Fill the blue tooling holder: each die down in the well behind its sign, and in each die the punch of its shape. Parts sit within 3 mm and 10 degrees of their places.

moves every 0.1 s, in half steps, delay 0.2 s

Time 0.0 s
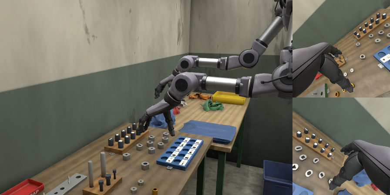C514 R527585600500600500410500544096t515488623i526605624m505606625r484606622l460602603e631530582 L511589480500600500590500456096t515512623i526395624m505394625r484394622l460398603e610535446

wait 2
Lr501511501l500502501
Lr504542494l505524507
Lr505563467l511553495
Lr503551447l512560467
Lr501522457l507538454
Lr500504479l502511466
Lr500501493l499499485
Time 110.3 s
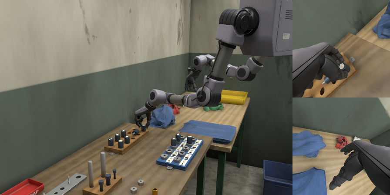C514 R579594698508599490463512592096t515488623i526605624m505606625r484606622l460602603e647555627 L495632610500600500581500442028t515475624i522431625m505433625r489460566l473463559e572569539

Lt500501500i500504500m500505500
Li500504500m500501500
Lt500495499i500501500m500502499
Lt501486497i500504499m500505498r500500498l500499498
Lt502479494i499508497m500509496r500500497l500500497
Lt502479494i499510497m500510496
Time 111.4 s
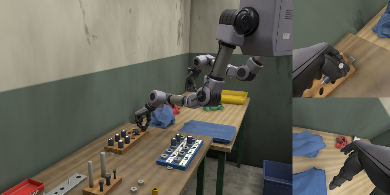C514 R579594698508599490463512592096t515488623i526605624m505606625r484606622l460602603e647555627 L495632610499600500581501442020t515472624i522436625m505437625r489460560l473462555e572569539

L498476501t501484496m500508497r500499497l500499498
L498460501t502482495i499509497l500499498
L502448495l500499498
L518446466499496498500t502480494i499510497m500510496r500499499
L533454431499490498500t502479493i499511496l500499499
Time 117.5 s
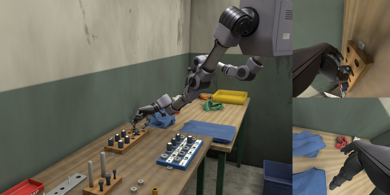C514 R579594698508599490463512592096t515488623i526605624m505606625r484606622l460602603e647555627 L488631604466560428590500457041t515482624i523425625m505425625r489460566l473462560e567557573

L489522474t500496500i500504500m500504500
L493512486i500504500m500505500
Lt500497500i500504500m500504500
Lt500496500i500504500m500504500
Li500504500m500505500
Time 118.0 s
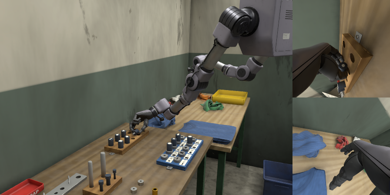C514 R579594698508599490463512592096t515488623i526605624m505606625r484606622l460602603e647555627 L485635599465560428590500457029t515476624i522431625m505433625r489460566l473462560e564557572

Lt500496500i500504500
Lt500501500i500504500m500502500
Li500505500m500499500
Lt500497500i500501500m500502500
Lt501487497i500503499m500505498r500500498l500500498
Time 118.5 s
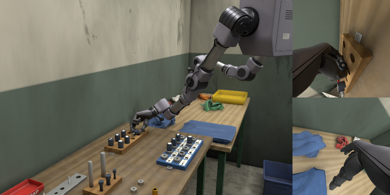C514 R579594698508599490463512592096t515488623i526605624m505606625r484606622l460602603e647555627 L485635599465560428590500457025t515476624i522436625m505436625r489460566l473462560e564557572

Lt502479494i500507497m500509496r500500497
Lt502477493i499509497m500510496l500500497
Li499511497m500511496r500500497
Lt502480494r500500497l500500498
Ll500500498
Lr500500497l500500498
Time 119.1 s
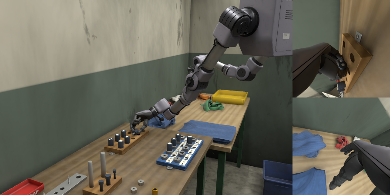C514 R579594698508599490463512592096t515488623i526605624m505606625r484606622l460602603e647555627 L485635599465560428590500457021t515472624i522435625m505436625r489460562l473462556e564557572

hold
L504502499r500499497l500499498
L504500499
L502494499
L501488502t501484496i499508498m500508497r500499498l500499498
L501480502t501486496i499507498
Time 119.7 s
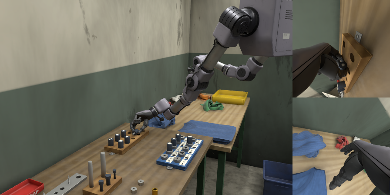C514 R579594698508599490463512592096t515488623i526605624m505606625r484606622l460602603e647555627 L485635599465560428590500457021t515472624i522436625m505437625r488459558l473462553e565558571

L501472502m500507497r500499499
L500464500l500499499
L498454501t501484495i499509497r500499500
L499450498504498499500t501481495i499510497m500508497
L503448490513496495500t501479493i499511496
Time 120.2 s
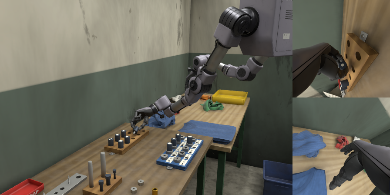C514 R579594698508599490463512592096t515488623i526605624m505606625r484606622l460602603e647555627 L485628599466560428590500457020t515472624i522435625m505438625r488458556l472460551e569562566

L506450481525496491500
L511454466536494487500i499512496m500509496
L517460452541494485500t502481494
L525466434545494484500
L533474418546494481500
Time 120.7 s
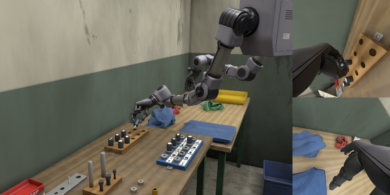C514 R579594698508599490463512592096t515488623i526605624m505606625r484606622l460602603e647555627 L488617594474576441592501460020t515471624i522435625m505438625r488457556l472460551e575569549

L539482406546492481500
L542488398547492483500
L546494390547492483500
L549496387543494483500
L550496389535494485500
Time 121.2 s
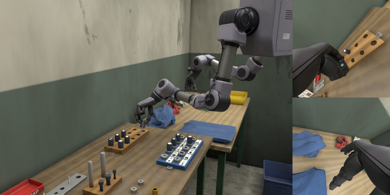C514 R579594698508599490463512592096t515488623i526605624m505606625r484606622l460602603e647555627 L498613573490597477594502466020t515471624i522435625m505438625r488457556l472460551e577566506

L550498391528496488500
L551500393
L551500397506498498500
L550506402
L543514413
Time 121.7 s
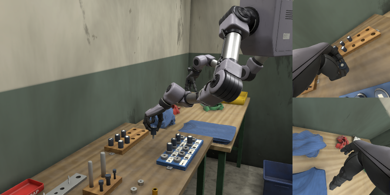C514 R579594698508599490463512592096t515488623i526605624m505606625r484606622l460602603e647555627 L511613546500600499595500469020t515471624i522435625m505438625r488457556l472460551e568534466

L534520433
L525526451
L515528469
L507524485499500498500
L502512495
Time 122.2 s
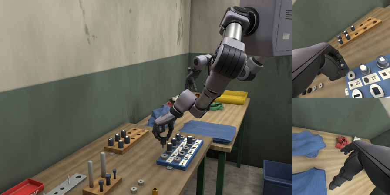C514 R579594698508599490463512592096t515488623i526605624m505606625r484606622l460602603e647555627 L520618527500600500595500470020t515471624i522435625m505438625r488457556l472460551e569522458

L499502498
hold
hold
L501502497509486501500
L501504496518474504500
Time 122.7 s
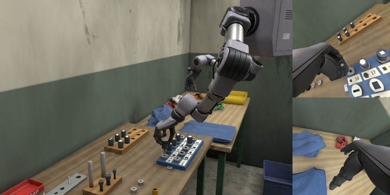C514 R579594698508599490463512592096t515488623i526605624m505606625r484606622l460602603e647555627 L521620526500600500595500469020t515471624i522435625m505438625r488457556l472460551e571523458

L502506493523468505500
L502504493522468503500
L502504493524466502500
L502504495522468503500
L501504497513480502500
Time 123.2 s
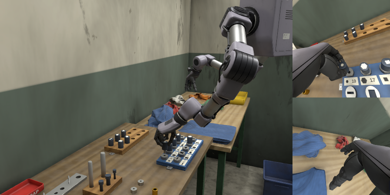C514 R579594698508599490463512592096t515488623i526605624m505606625r484606622l460602603e647555627 L521621525495598518600505496020t515471624i522435625m505438625r488457556l472460551e577526458

hold
hold
hold
L499506498t503480494
L499512498
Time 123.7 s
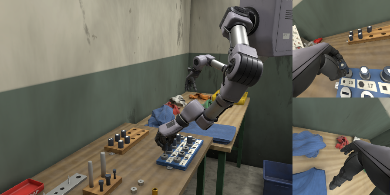C514 R579594698508599490463512592096t515488623i526605624m505606625r484606622l460602603e647555627 L521622525493597523600506505020t515471624i522435625m505438625r488457556l472460551e580528458

L500518500
L500520500
L500514500503500501500
hold
L500498500500500500500
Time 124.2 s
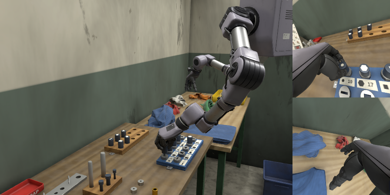C514 R580594698508599490463512592096t515488623i526605624m505606625r484606622l460602603e647555627 L521626525493597523600506505020t515471624i522435625m505438625r488457556l472460551e583531460

hold
hold
L500514500t502485496i499509498m500506498
L500524500t501495499i500503499m500502499
L500518500t500501500i500499500m500499500
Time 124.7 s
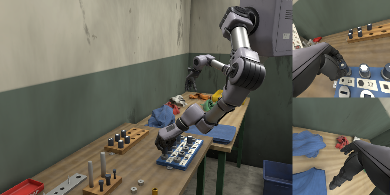C514 R579594698508599490463512592096t515488623i526605624m505606625r484606622l460602603e647555627 L521627525493597523600506505020t515472624i522435625m505438625r488457556l472460551e584532461

L499502498
L499484498t500501500m500499500
L497468503i500499500m500499500
L478448510497498499500t500502500i500497500m500497500
L453438523495496498500t500506500i501493500m500492500r500501503l500501502
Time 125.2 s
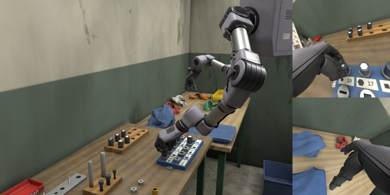C514 R580594698508599490463512592096t515488623i526605624m505606625r484606622l460602603e647555627 L521626525493597524600506505024t515474624i522433625m505436625r488457556l472460551e583531460

L417452542490496497500t500508500i501492500m500489500r500501505l500501504
L390478556488494496500m500492500r500501505l500501504
L377494565485492495500i500498500r500501505l500501505
L372498564483492493500r500501505l500501504
L370500565481492494500r500502504l500501504
